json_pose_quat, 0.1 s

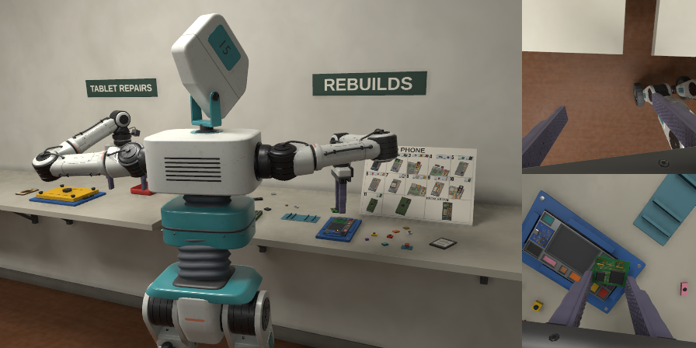R 438 -385 68, 0 0 -100, 96 28 0, 50. L 270 410 179, 0 0 -100, 0 -100 0, 128. Base. Camera -1215 -477 616, 94 23 -24, 23 -97 -4
{"right": {"position": [0.438, -0.385, 0.068], "rotation": [0.000, 0.600, 0.800, 0.002], "gripper": 0.050}, "left": {"position": [0.270, 0.410, 0.179], "rotation": [0.000, 1.000, 0.000, 0.000], "gripper": 0.128}, "base": [0.000, 0.000, 0.000]}

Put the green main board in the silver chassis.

{"right": {"position": [0.441, -0.385, 0.065], "rotation": [0.004, 0.393, 0.920, 0.001], "gripper": 0.045}}
